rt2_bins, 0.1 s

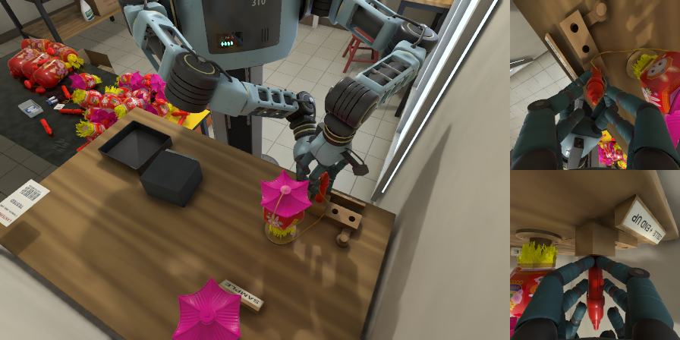R 488 95 874, 89 -3 -45, 4 100 0, 1, tips 19 -8 130, 19 9 130, -19 15 131, -19 -14 130. L 479 90 932, -11 -4 -99, 29 -96 0, 31, tips 19 23 131, 19 -24 131, -19 -23 131, -19 23 131. Base. Camera 849 -162 1465, -61 15 -78, 26 97 -1

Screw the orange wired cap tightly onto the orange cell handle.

0 128 128 128 128 128 128 255 128 128 128 128 128 128 128 128 128 128 128 128 128 128 128 128 128 129 184 128 128 128 128 128 128 128 128 128 128 128 128 128 128 128
